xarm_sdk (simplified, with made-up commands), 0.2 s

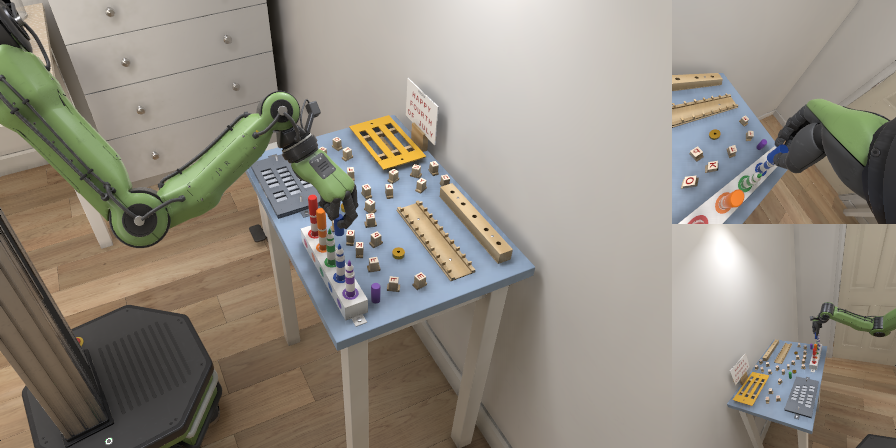R 497 -454 186, 3 -1 -100, 30 -95 2, 11, tips 15 34 124, 24 58 126, 6 60 126, -10 43 56. Base. Camera 102 -1155 927, 35 64 -69, 85 -52 -4
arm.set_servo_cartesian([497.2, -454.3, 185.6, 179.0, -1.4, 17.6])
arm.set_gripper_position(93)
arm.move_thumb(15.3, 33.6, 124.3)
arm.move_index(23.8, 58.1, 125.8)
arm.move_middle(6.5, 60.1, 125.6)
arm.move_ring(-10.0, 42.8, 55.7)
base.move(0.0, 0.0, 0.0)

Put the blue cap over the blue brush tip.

arm.set_servo_cartesian([485.4, -470.4, 185.6, 178.2, -0.2, 14.4])
arm.set_gripper_position(0)
arm.move_thumb(16.3, 48.3, 119.4)
arm.move_index(21.9, 50.3, 122.7)
arm.move_middle(5.5, 52.1, 121.6)
arm.move_ring(-9.9, 42.4, 56.0)
base.move(0.1, 0.0, 0.0)
